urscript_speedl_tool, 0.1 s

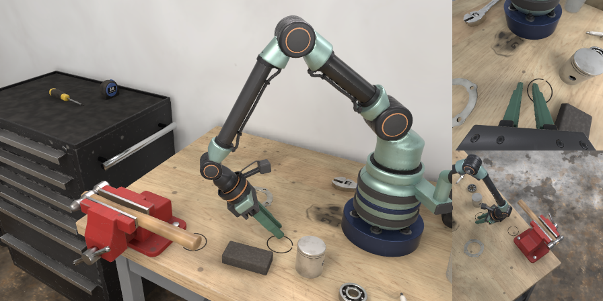R 114 598 702, 64 77 4, 6 0 -100, 20. Camera 618, 0 48 87, 100 1 0

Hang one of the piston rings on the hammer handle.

speedl(in_tool([-0.012, -0.001, 0.014, 0.00, 0.00, 0.00]), a=5)
rq_move(192)
